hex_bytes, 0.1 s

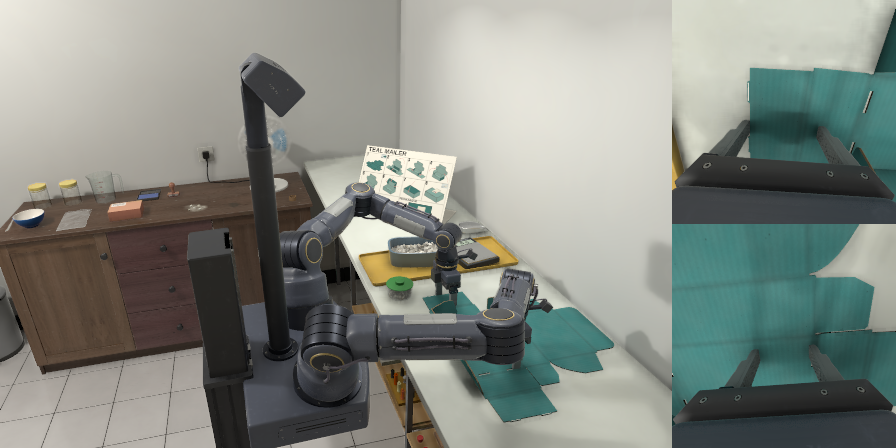R 424 920 1092, 1 100 0, 21 0 -98, 70. L 307 921 1361, 1 100 -3, 21 -3 -98, 96. Base. Camera 935, -2 43 90, 100 4 0

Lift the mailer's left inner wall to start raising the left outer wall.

8008008008008008005D78028017D47CD7FF7FF212800800800
